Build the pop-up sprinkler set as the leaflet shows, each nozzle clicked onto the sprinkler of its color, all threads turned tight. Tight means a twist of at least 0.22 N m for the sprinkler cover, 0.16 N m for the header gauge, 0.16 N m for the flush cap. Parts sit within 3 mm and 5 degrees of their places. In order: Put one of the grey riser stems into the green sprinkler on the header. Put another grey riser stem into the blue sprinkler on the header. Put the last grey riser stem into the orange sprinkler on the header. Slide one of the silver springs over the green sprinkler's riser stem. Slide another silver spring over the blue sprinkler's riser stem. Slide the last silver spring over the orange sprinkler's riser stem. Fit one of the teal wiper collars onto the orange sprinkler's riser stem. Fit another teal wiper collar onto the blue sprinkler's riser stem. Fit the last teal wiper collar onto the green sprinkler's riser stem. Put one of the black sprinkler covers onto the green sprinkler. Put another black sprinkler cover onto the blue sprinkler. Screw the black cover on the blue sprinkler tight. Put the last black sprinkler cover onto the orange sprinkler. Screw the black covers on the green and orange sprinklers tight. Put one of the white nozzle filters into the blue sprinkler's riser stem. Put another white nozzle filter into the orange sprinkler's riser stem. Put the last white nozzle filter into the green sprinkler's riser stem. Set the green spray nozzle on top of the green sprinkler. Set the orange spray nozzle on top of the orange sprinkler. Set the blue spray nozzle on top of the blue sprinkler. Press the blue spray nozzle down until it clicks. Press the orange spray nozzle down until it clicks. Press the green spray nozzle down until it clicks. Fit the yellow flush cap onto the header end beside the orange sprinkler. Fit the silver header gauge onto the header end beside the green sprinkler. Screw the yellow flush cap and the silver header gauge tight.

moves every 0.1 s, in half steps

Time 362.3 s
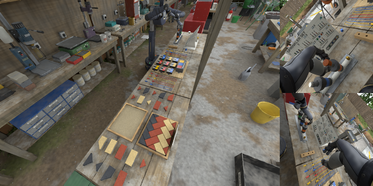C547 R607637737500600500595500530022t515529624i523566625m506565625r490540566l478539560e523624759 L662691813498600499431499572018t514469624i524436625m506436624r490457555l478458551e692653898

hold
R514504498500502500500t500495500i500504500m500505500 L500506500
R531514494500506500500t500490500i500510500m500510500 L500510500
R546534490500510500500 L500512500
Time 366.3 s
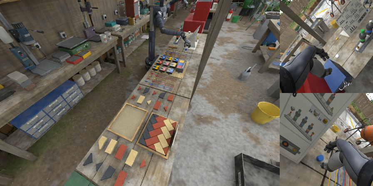C547 R682728722499600500592501462042t515519624i523576625m506575625r490540566l478539560e585672755 L709638946500600499431500573034t515478624i524429625m506429625r490460566l479461559e641630999

L517490549503500499500
L510494526
L503500508
hold
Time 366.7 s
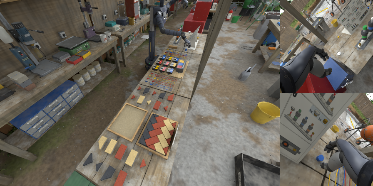C547 R682728722499600500592501462042t515519624i523576625m506575625r490540566l478539560e585672755 L712637953500600500431500573034t515478624i524429625m506429625r490460566l479461559e640630999

hold
hold
hold
L501498498
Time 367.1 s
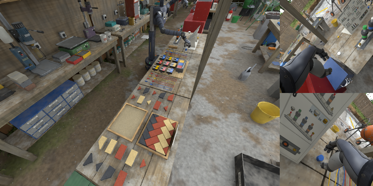C547 R682728722499600500592501462042t515519624i523576625m506575625r490540566l478539560e585672755 L712637953500600500431500573034t515478624i524429625m506429625r490460566l479461559e640630999

L502498496
hold
hold
hold
R501512498501500498500
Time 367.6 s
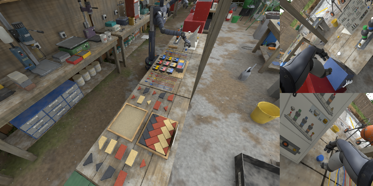C547 R682729722499600500592501462042t515519624i523576625m506575625r490540566l478539560e585672755 L712637953500600500431500573034t515478624i524429625m506429625r490460566l479461559e640630999

R501524498
R500534500
R500536500
R500532500
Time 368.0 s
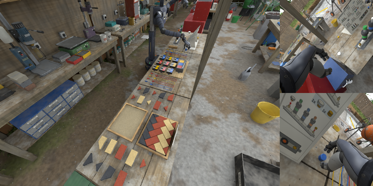C547 R683735721500600500592500462042t515519624i523576625m506575625r490540566l478539560e586674757 L712637953500600500431500573034t515478624i524429625m506429625r490460566l479461559e640630999

R500524500t500504500i500496500m500496500
R500514500t500505500i500495500m500495500
R500508500t500505500i500495500m500495500
Rt500504500i500495500m500495500
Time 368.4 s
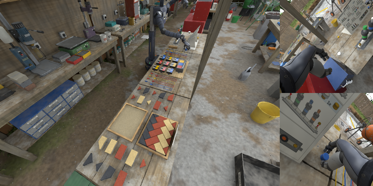C547 R683739721500600500592500462033t515523624i523571625m506570625r490540566l478539560e587676758 L712637953500600500431500573034t515478624i524429625m506429625r490460566l479461559e640630999

Rt500503500i500495500m500495500
Rt500503500i500495500m500495500
Rt500504500i500495500m500495500
Rt500504500i500495500m500495500
